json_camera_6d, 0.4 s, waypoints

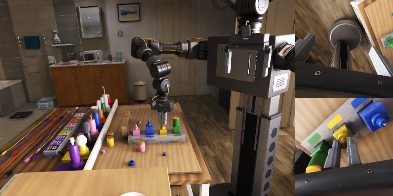R 81 130 1136, 4 95 30, -91 -9 41, 14. L 331 -91 721, 5 95 30, -72 -17 67, 110. Base. Camera 580, -5 -95 -30
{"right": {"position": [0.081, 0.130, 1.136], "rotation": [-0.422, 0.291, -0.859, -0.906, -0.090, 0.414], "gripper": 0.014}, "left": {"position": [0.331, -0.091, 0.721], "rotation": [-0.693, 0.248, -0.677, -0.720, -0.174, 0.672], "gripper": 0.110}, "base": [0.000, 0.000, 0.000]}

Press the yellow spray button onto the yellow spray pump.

{"right": {"position": [0.082, 0.129, 1.135], "rotation": [-0.422, 0.292, -0.858, -0.906, -0.089, 0.415], "gripper": 0.028}, "left": {"position": [0.331, -0.092, 0.721], "rotation": [-0.693, 0.248, -0.677, -0.720, -0.174, 0.672], "gripper": 0.110}, "base": [0.000, 0.000, 0.000]}
